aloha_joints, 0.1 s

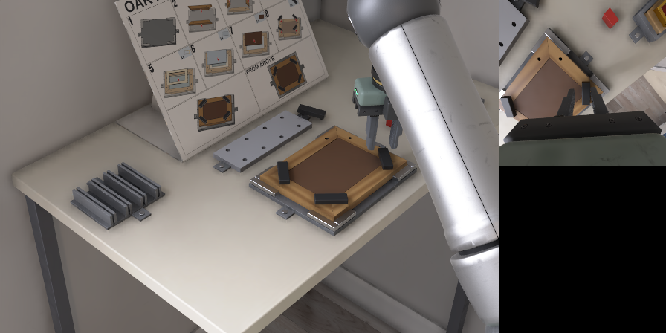R joints 14 47 -39 89 36 53 -26, 491 -381 910, 5 -4 -100, -64 -77 0, 30. Torso joints 521. Camera -93 570 1665, 55 -58 -60, -72 -69 0
[0.249, 0.827, -0.688, 1.556, 0.630, 0.925, -0.450, 0.27, 0.521]

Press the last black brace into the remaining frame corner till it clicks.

[0.313, 0.855, -0.600, 1.437, 0.647, 0.899, -0.683, 0.27, 0.522]
